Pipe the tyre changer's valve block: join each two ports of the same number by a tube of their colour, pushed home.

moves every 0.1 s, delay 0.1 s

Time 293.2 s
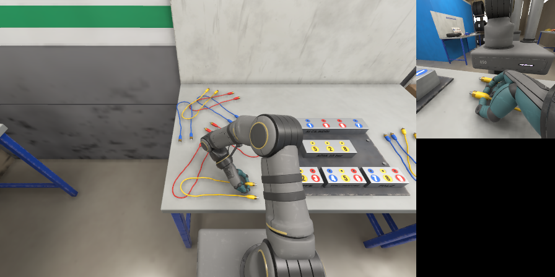C550 R536664330574567494493500400003t514526590i516547592m505537560e533577317 E500550

R501467500m500500497
R501460500
R501458500
R501465500i501488493m500500498
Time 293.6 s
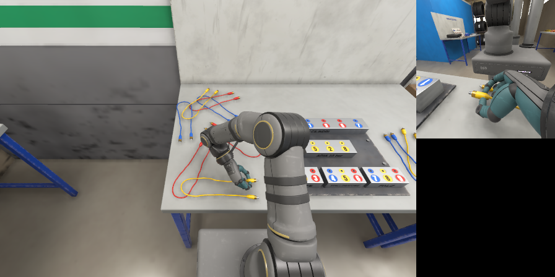C550 R536655330574567495493500400003t514526590i517547592m505537557e534572313 E500550

R501477500
hold
Rm500500498
hold
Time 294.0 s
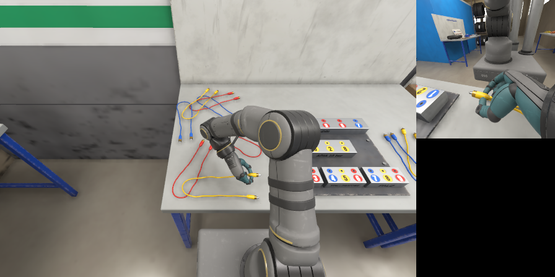C550 R536647330574567495493500400003t514526590i515547592m505537555e535568309 E500550

hold
hold
hold
B498503500
B493511500
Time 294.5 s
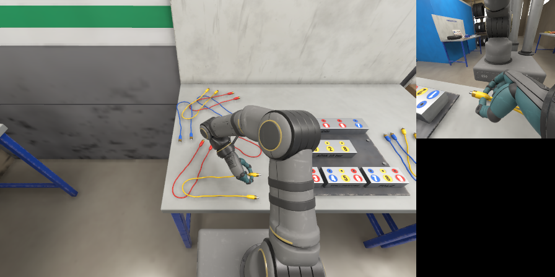C550 R536646330574567494493500400003t514526590i515547592m505537553e535568309 E500550

B486523500
B480535500
B474545500
B470552500
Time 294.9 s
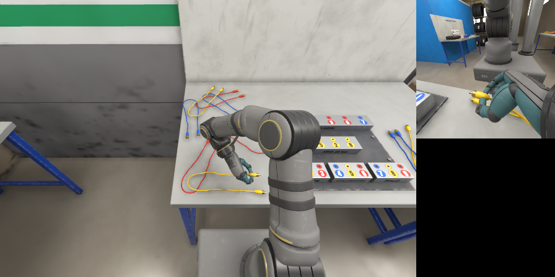C550 R536647330574567494492500400003t514526590i515547592m505537553e536568310 E500550

B467556500
B466557500
B466557500
B468554500
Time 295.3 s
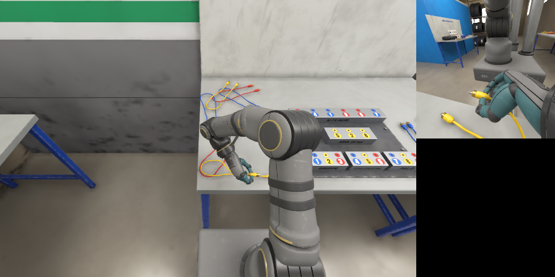C550 R536646330574567494493500400003t514526590i515547592m505537553e538568311 E500550

B471548500
B477539500
B483529500
B490517500
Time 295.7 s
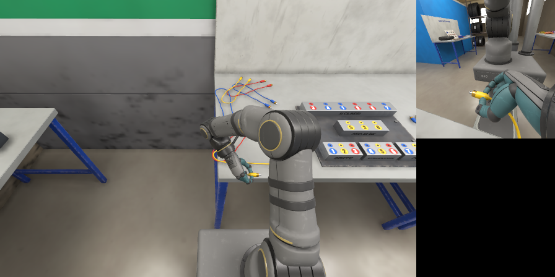C550 R536646330574567495493500400003t514526590i515547592m505537553e537568311 E500550

hold
hold
hold
hold
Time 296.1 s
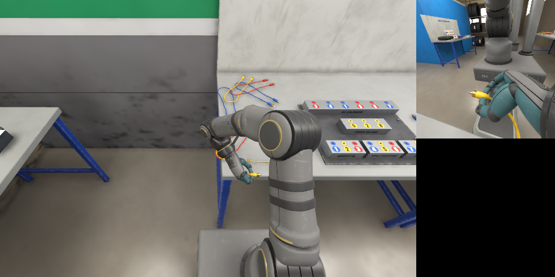C550 R536646330574567494492500400003t514526590i515547592m505537553e534568309 E500550

hold
hold
hold
R508489504500502502500
R518479508501505505500
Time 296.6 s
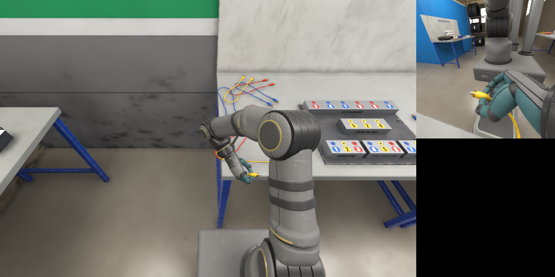C550 R536646330574567494492500400003t514526590i515547592m505537553e535567309 E500550

R534474515502512511500
R548477521503519517500
R556483525505524521500
R558487525506526524500
